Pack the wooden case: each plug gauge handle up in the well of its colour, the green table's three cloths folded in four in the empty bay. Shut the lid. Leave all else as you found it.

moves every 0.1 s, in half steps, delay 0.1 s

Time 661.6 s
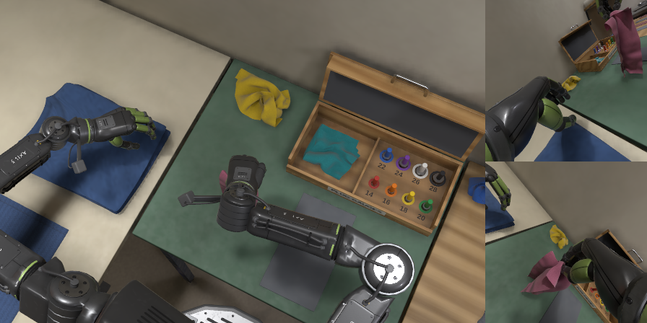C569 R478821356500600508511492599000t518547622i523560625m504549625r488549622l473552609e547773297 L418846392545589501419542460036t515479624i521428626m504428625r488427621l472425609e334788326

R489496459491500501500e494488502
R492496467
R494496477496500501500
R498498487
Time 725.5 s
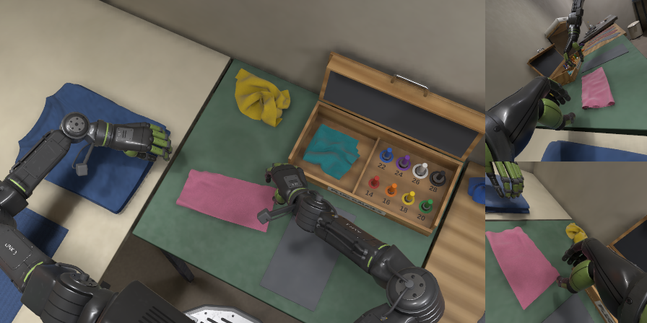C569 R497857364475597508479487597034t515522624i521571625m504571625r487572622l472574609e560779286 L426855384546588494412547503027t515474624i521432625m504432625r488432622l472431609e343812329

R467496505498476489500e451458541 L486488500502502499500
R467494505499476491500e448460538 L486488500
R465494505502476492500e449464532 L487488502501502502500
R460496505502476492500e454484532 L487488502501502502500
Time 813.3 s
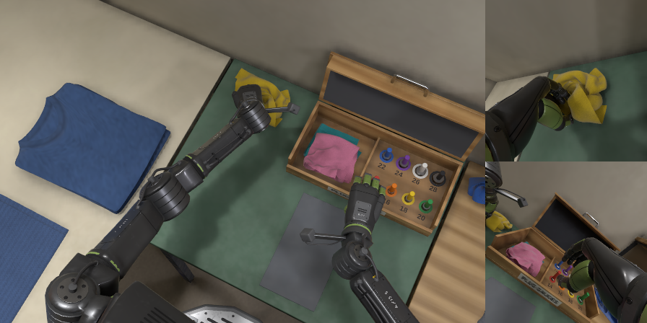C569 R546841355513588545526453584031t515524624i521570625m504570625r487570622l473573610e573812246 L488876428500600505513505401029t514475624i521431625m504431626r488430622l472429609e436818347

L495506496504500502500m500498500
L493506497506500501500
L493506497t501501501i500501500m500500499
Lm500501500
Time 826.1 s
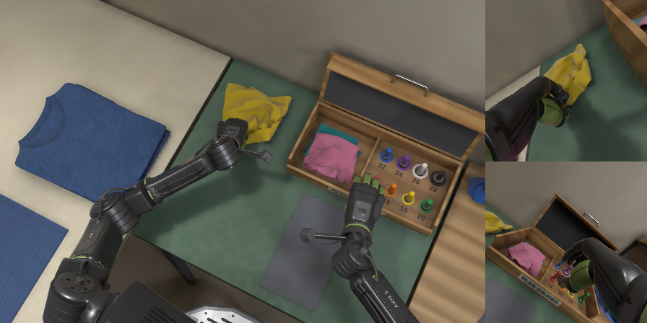C569 R546841355513588545526453584031t515524624i521570625m504570625r487570622l473573610e573812246 L478876401500600502482502402004t517458620i521441623m504436624r487437622l473435609e403839342

L496504498t499507503i500498501m500500501r500502500l500502500
L496502498t499513503i500492501m500495501r500493500l500493500
L496504498i500491502m500494502r500492500l500492500
L497498499t500509501i500491501m500494501
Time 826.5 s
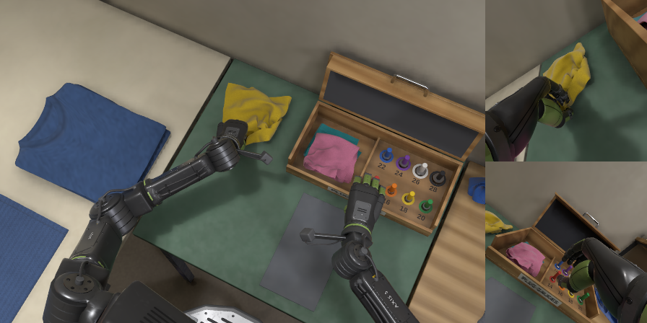C569 R546841355513588545526453584031t515524624i521570625m504570625r487570622l473573610e573812246 L478877401500600503482503402012t515465623i521439624m504437624r487440622l473438609e403839341

Lt500508501i500493501m500495501
hold
Lt500501501
L499500498m499498501
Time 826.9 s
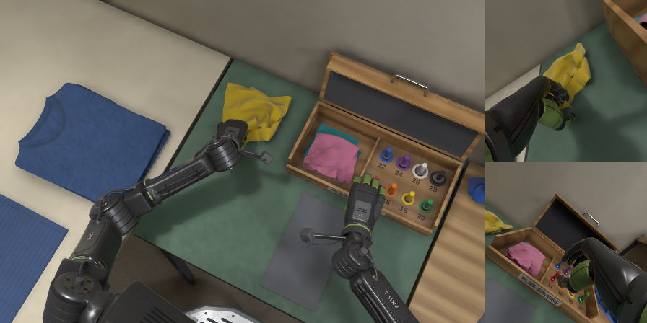C569 R546841355513588545526453584031t515524624i521570625m504570625r487570622l473573610e573812246 L477876401500600502482502402028t515475624i521430625m504431625r487432622l472430609e403839341

Li500499501
Li500502500
Li500504500m500500501
Lt500500499m500501500
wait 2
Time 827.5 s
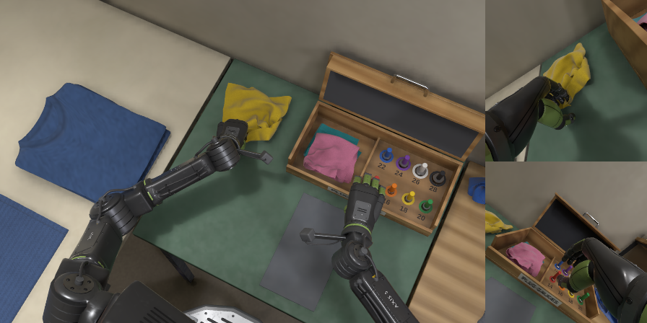C569 R546841355513588545526453584031t515524624i521570625m504570625r487570622l473573610e573812246 L478876401500600503482503402028t515475624i521432626m504431626r487432622l472430609e403839342

hold
Lm501501500
hold
Li500501499
hold
Lt500496501i500506500m500506500r500505500l500505500
L497500499t500496500i500504500m500505500
L498500501t500496500i500504500m500505500r500505500l500505500
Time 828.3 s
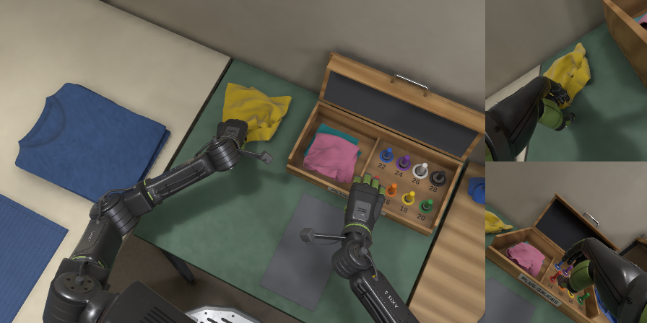C569 R546841355513588545526453584031t515524624i521570625m504570625r487570622l473573610e573812246 L478876401500600503482503402026t515474624i521433625m504432625r487432622l472431609e403839341

L498500504t500494500i500505500m500506500r500505500l500505500
Lr500505500l500505500
L499500503t500495500i500505500m500505500r500505500l500505500
L499500503t500493500i500506500m500506500r500505500l500506500
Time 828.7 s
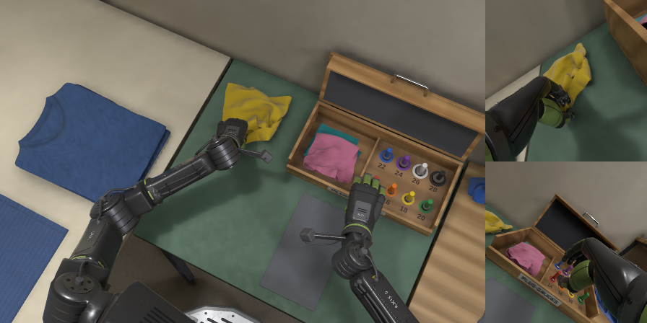C569 R546841355513588545526453584031t515524624i521570625m504570625r487570622l473573610e573812246 L478876402500600502482502402016t515470625i521439626m504440626r487439622l472438609e403839342

L498500504t501492499i500505500m500506500r500505500l500506500
L498500504t501492499i500506500m500506500r500506500l500506500
L499500503t500492499i500506499m500506499r500506500l500506500
L499498503i500506500m500506500r500506500l500506500
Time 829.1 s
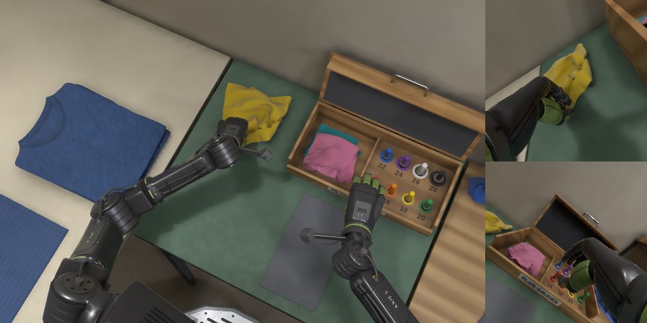C569 R546841355513588545526453584031t515524624i521570625m504570625r487570622l473573610e573812246 L478876403500600502482502402005t515466625i521445626m504446626r487445622l472444609e404838342

L498500501t500495500i500506499m500505500r500506500
L498500501t500493500
Lt501490497m500503498
L497500499t502475490i498514495m500508496
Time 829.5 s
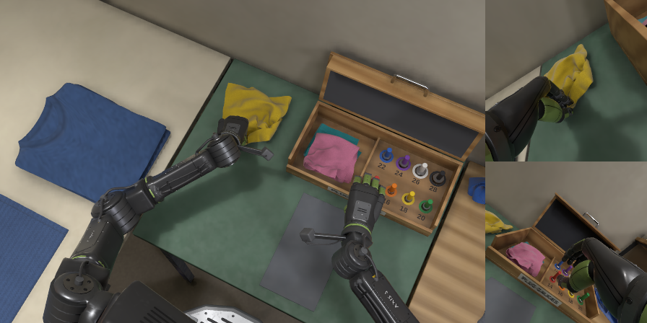C569 R546841355513588545526453584031t515524624i521570625m504570625r487570622l473573610e573812246 L478876404500600503482503402000t515463626i521448626m504451626r487453622l472450610e404838342

Lt504462481i497521491m501512494
Lt505460478i497523489m501512493
Lt505461479m502511494
hold
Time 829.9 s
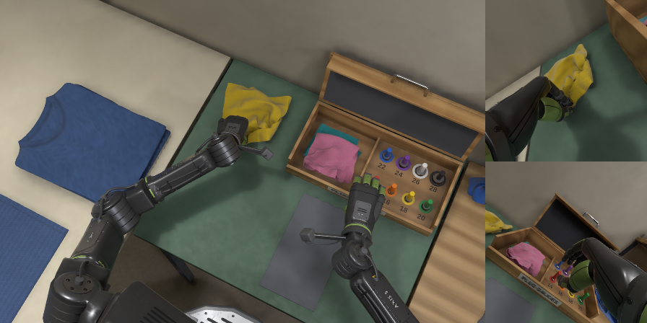C569 R546841355513588545526453584031t515524624i521570625m504570625r487570622l473573610e573812246 L478876404500600502482502402000t515460625i522449626m503452626r487453622l472451609e404838342

Lm500512493
hold
hold
hold
